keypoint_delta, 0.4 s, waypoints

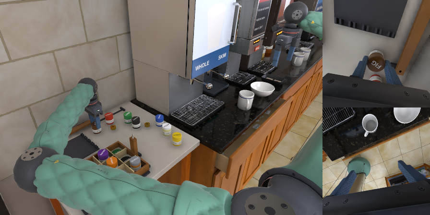R 559 388 1012, 0 100 0, 82 0 58, 110. L -343 670 917, 0 100 0, -72 0 70, 43. Base. Camera 717, -1 53 85, 100 2 0

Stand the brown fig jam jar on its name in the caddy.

R500500500 L504486497505500493495500503 B500500500
